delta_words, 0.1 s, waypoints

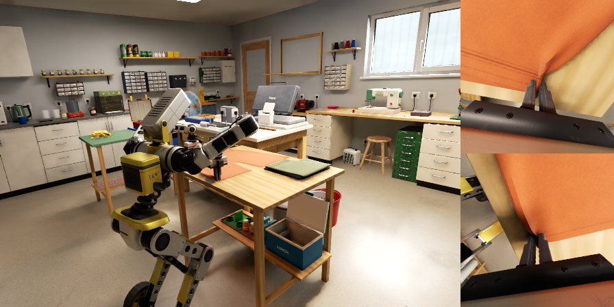R -97 534 1394, 0 100 0, 81 0 59, 8. L -281 533 1810, 0 100 1, -78 1 -63, 9. Base. Camera 549, -1 27 96, 100 5 0

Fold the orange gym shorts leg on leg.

R right 3 up 16 away 2 tipaway 0 close 1 L right 1 up 5 away 1 ccw 1 close 4 B500500500
